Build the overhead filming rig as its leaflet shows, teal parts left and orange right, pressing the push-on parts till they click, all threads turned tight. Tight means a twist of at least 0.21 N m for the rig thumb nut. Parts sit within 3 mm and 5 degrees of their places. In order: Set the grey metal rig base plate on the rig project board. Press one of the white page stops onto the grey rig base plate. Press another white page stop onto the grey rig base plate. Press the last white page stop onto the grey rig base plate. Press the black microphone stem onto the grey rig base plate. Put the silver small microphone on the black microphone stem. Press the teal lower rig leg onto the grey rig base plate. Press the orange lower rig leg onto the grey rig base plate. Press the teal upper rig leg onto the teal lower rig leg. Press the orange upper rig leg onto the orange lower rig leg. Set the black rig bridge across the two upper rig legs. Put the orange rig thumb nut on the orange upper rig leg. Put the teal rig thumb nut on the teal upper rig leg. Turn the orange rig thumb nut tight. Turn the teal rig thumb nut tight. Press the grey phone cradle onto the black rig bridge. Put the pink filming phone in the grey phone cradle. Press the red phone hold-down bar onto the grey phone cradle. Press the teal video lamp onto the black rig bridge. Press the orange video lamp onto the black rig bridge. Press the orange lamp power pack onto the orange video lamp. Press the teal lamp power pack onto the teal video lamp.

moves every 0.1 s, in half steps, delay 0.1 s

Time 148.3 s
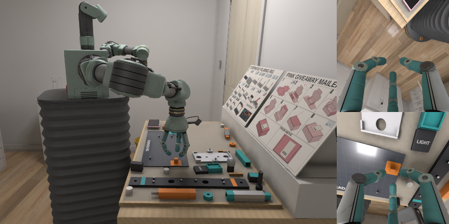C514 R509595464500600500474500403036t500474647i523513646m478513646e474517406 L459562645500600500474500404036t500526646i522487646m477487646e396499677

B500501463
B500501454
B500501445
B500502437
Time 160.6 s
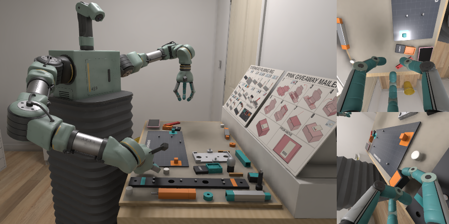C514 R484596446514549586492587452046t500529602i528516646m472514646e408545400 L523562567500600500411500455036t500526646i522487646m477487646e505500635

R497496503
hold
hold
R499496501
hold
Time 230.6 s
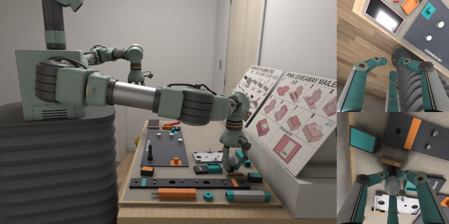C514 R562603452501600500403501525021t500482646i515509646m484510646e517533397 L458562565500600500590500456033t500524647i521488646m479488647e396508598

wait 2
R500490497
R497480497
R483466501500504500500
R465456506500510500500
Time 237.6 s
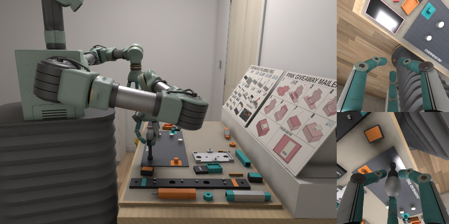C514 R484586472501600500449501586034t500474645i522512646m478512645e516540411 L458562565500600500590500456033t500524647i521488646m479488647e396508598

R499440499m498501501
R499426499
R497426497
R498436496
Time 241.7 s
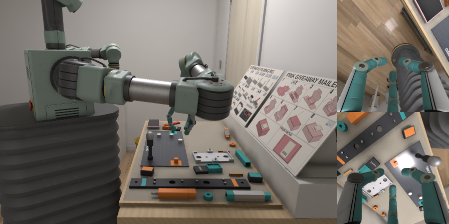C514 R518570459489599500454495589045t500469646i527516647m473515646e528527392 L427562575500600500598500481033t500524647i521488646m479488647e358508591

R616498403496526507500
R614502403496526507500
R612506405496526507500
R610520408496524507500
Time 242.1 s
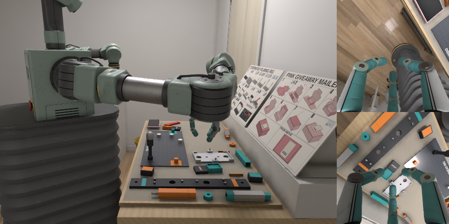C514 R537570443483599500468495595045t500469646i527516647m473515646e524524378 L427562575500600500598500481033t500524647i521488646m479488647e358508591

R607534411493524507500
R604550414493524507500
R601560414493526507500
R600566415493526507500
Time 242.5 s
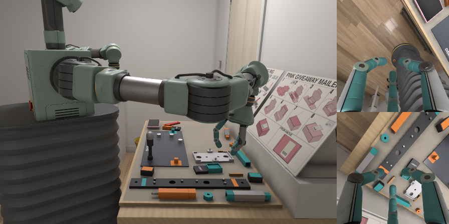C514 R554576428478598500482496598045t500469646i527516647m473515646e522523374 L427562575500600500598500481033t500524647i521488646m479488647e358508591

R596568417493524507500
R583568427495520506500
R565564438496518504500
R541552459496512502500
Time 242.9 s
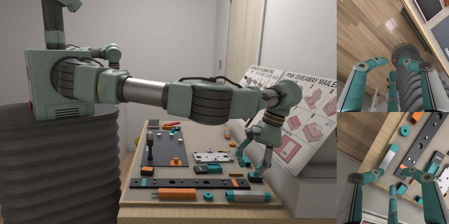C514 R570587415473596500495498600045t500469646i527516647m473515646e524526378 L427562575500600500598500481033t500524647i521488646m479488647e358508591

R519538477
R507520490
hold
hold
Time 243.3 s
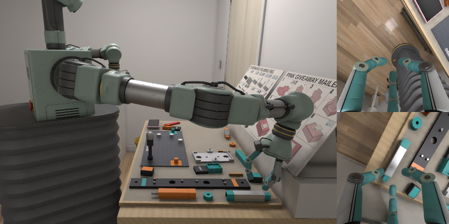C514 R574594411472596500499500600045t500469646i527516647m473515646e525529383 L427562575500600500598500481033t500524647i521488646m479488647e358508591

hold
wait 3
R494496503
hold
hold
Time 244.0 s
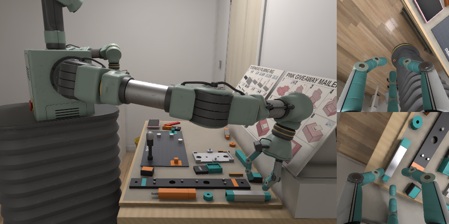C514 R574594412473596500499500600045t500469646i527516647m473515646e525529383 L427562575500600500598500481033t500524647i521488646m479488647e358508591

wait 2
R496504499
R494510497500502500500
R490520499
R489530498501502501500
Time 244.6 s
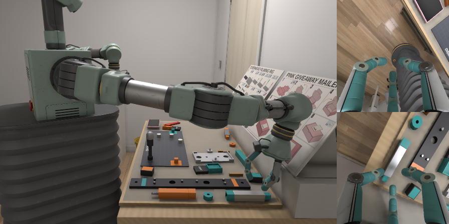C514 R574595412473596500499500600045t500469646i527516647m473515646e525530383 L427562575500600500598500481033t500524647i521488646m479488647e358508591

R487536499
R486538498
R489532500
R489524500
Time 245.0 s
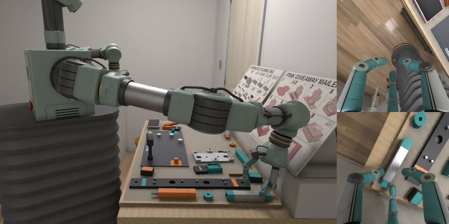C514 R572600412472596500500500600045t500469646i527516647m473515646e525533382 L427562575500600500598500481033t500524647i521488646m479488647e358508591

hold
hold
hold
hold
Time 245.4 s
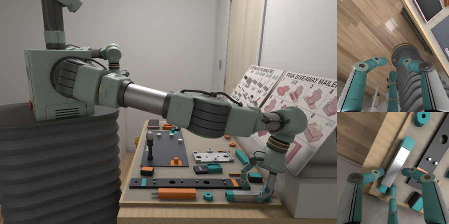C514 R571604412472596501500499600045t500469646i527516647m473515646e524535382 L427562575500600500598500481033t500524647i521488646m479488647e358508591

Rt500504500i496497500m504498500
hold
Rt500504500i496497500m504498500
Rt500504500i495498500m504498500
Rt500504500i495498500m504498500
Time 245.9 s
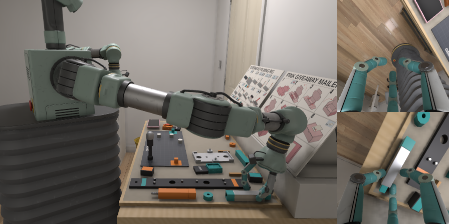C514 R571604412472596501500499600037t500474646i523513647m477513646e524535382 L427562575500600500598500481033t500524647i521488646m479488647e358508591

Rt500504500i495498500m504498500
Rt500499500i495497500m504497500
Ri500499500m504497500
Rm505497500
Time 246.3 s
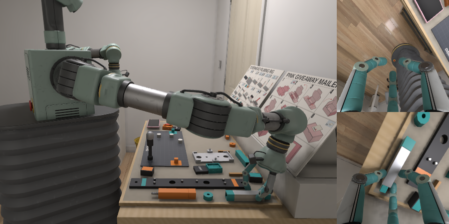C514 R571604412472596501500499600030t500474647i518511647m480512647e524535382 L427562575500600500598500481033t500524647i521488646m479488647e358508591

Rm505497500
Rt500509497i489493495m509494495
Rt500517493i479488489m517489489
Rt500523489i473484483m523485483
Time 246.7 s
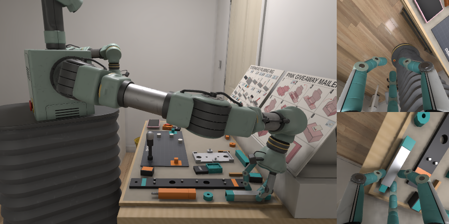C514 R571604412472596501500499600024t500475646i515510646m486510646e524535382 L427562575500600500598500481033t500524647i521488646m479488647e358508591

Rt500523489i481486487m519485486
Rt500524488i489486491m512485490
Rt500522490i486486488m515487488
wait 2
R496490499t500531483i476481477m524481477
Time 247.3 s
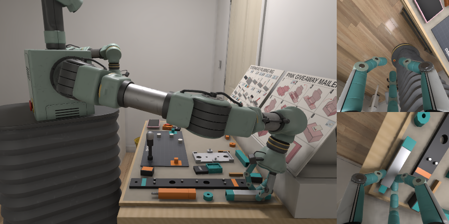C514 R571604412472596501500499600015t500476646i506509642m493509642e524535382 L427562575500600500598500481033t500524647i521488646m479488647e358508591

R496478502t500534479i472478471m528479472
R492460512504496498500t500535479m528478471
R483446528511492497500i472478471
R470434554521484495500
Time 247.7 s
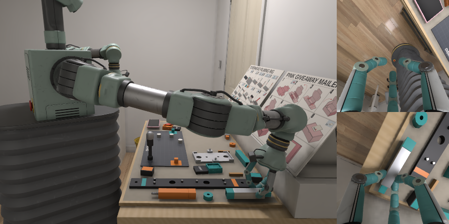C514 R571601412472596501500499600014t500477646i505509642m494509642e524534381 L427562575500600500598500481033t500524647i521488646m479488647e358508591

R457428580531476493500
R447426601541470491500
R444426611545466490500
R440426616546464488500
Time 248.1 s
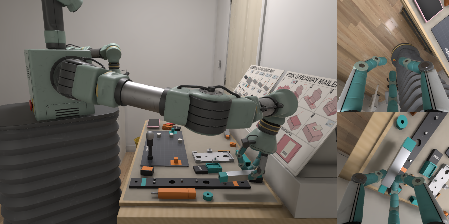C514 R565591424475596512488485598014t500477646i504509642m494509642e522531376 L427562575500600500598500481033t500524647i521488646m479488647e358508591

R440426618546464485500
R438432620545466484500
R437440621545466481500
R436454623544468478500
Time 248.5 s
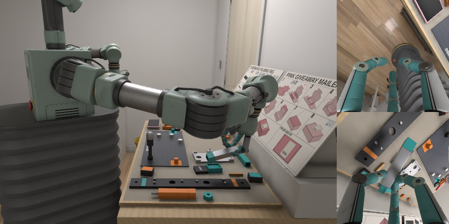C514 R556579444479592532466463587014t500477646i504509642m494509642e521532373 L427562575500600500598500481033t500524647i521488646m479488647e359508591

R434470627544468476500
R433484632544470473500
R432492633544470470500
R432496633543472469500
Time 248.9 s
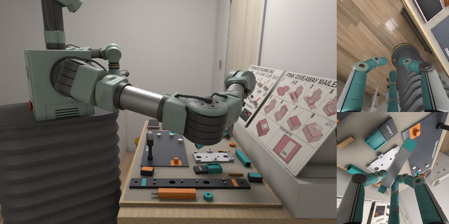C514 R546573466483585550446450568014t500477646i504509642m494509642e522537376 L427562575500600500598500481033t500524647i521488646m479488647e359508591

R432496633543472469500
R433498634542474466500
R430498634541474464500
R430498634541476462500
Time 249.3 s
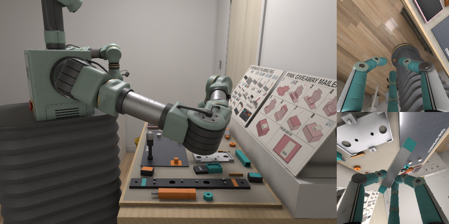C514 R536573488489574566427448545014t500477646i504509642m494509642e522546384 L427562575500600500598500481033t500524647i521488646m479488647e359508591

R432498633539478460500
R432500633538482459500
R432498633536484457500
R430498634536486455500
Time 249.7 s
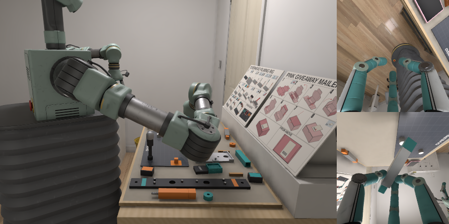C514 R525573511494560580412459524014t500477646i504509642m494509642e521557397 L427562575500600500598500481033t500524647i521488646m479488647e359508591

R430500634536486455500
R432500633535488453500
R434502630535490453500
R442508613529494459500e447560596
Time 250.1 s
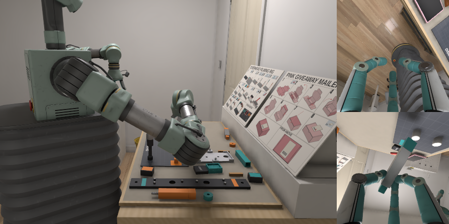C514 R515573534500543590403479510014t500477646i504509642m494509642e517568414 L427562575500600500598500481033t500524647i521488646m479488647e358508591

R451514591524496465500
R468518558516498477500
R481518532509498487500
R493512510
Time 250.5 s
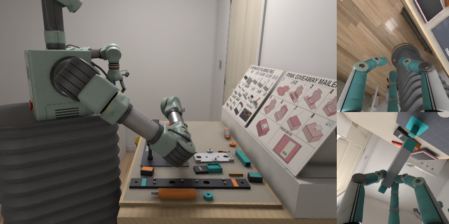C514 R507575552505529595400499505014t500477646i504509642m494509642e509577428 L427562576500600500598500481033t500524647i521488646m479488647e359508591

hold
R500500497
hold
R499498499
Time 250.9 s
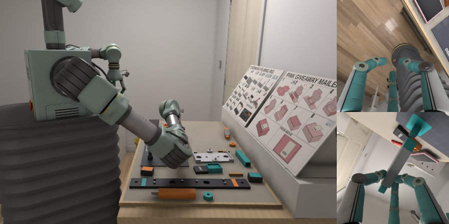C514 R506577553505528596400501505014t500477646i504509642m494509642e507579429 L427562575500600500598500481033t500524647i521488646m479488647e359508591

hold
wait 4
R500496494
R501496493
hold
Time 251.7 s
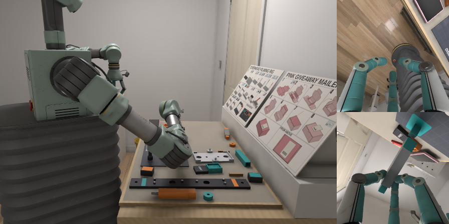C514 R506577553505528596400501505014t500477646i504509642m494509642e507579429 L427562575500600500598500481033t500524647i521488646m479488647e359508591

hold
hold
hold
R501500496498494496500
R504502496497490494500
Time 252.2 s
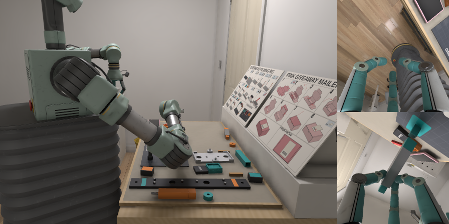C514 R506577553505528596400501505014t500477646i504509642m494509642e507579428 L427562575500600500598500481033t500524647i521488646m479488647e359508591

R504504496
R503506497
R500508497
R500510497
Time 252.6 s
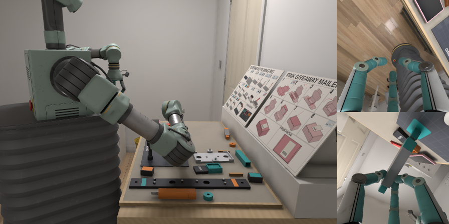C514 R507578553502529596400503501014t500477646i504509642m494509642e509576428 L427562575500600500598500481033t500524647i521488646m479488647e359508591

R498510496
R498510496
R497506497
hold
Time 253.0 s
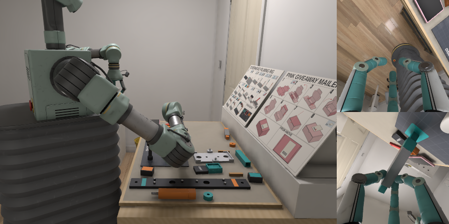C514 R507580553501529596400503500014t500477646i504509642m494509642e509577427 L427562575500600500598500481033t500524647i521488646m479488647e359508591

hold
R500498497
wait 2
R498508496
R498518496
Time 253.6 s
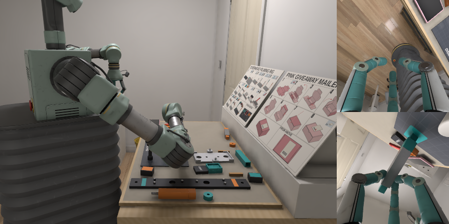C514 R507581553501529596400503500014t500477646i504509642m494509642e508577427 L427562575500600500598500481033t500524647i521488646m479488647e359508591

R498524496e496504499
R500522497
R500520497
R498522496
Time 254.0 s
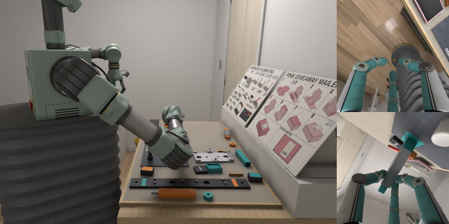C514 R507584553501529596400504500014t500477646i504509642m494509642e508578427 L427562575500600500598500481033t500524647i521488646m479488647e359508591

R498528496
R498536496
R500542497496500502500m529478470
R500546494
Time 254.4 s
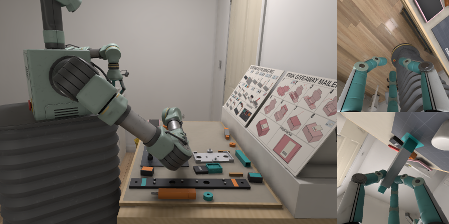C514 R507584553502527596400505500014t500477646i503509642m493509642e507579427 L427562575500600500598500481033t500524647i521488646m479488647e359508591

R500546494
R500544494
R501532496i476478472
R501520496
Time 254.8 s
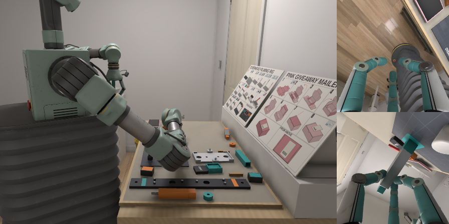C514 R507585553502525597400507500014t500476646i501509641m492509643e506580427 L427562575500600500598500481033t500524647i521488646m479488647e359508591

R501510496
R500502494
R500500494
hold
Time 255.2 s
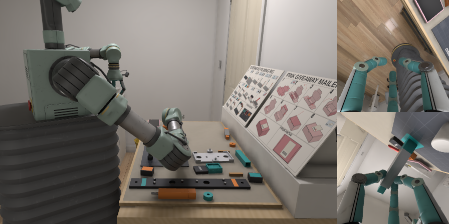C514 R507585553501527596400506500014t500477646i502509641m492509643e507579427 L427562575500600500598500481033t500524647i521488646m479488647e359508591

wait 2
R498500496500500500500t500527486i479483480m524482479
Rt500510496i492493494m509493494
R500498497t500499500i501500500m499500500
R500496497t500498500i501501500m498501500
